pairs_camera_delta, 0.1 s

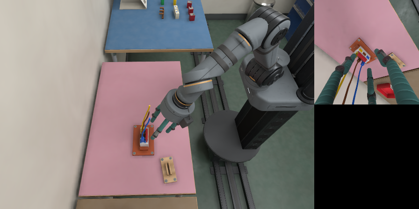R 5 95 789, -36 54 76, 93 18 32, 70. Base. Camera 811, 0 -56 -83

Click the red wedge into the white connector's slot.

position x=+31 y=-12 z=-16 rotation rx=+0.2 ry=+0.1 rz=-0.1 | base forward=+0 left=+0 turn_left=+0.0
